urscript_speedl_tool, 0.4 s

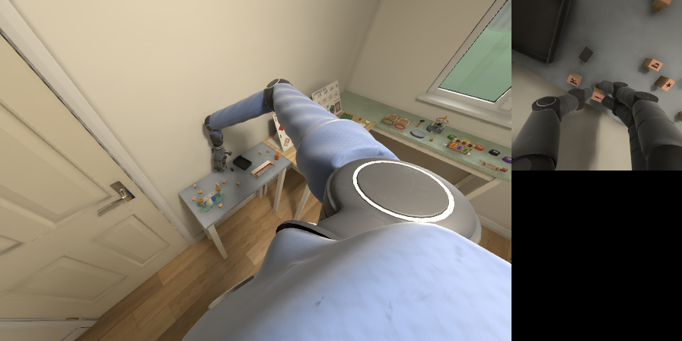R -235 893 802, -1 100 -3, -27 -3 -96, 12, tips 0 -18 176, 15 14 177, -15 19 178. Base. Head -43 49. Camera 935, 0 76 65, 100 0 0

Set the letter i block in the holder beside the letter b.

speedl(in_tool([0.109, -0.039, -0.110, 0.03, 0.01, 0.60]), a=5)
rq_move(255)
set_thumb([0.000, 0.000, 0.000])
set_index([0.000, 0.000, 0.000])
set_middle([0.000, 0.000, 0.000])
set_base([0.000, 0.000, 0.000])
set_head([0.00, 0.00])
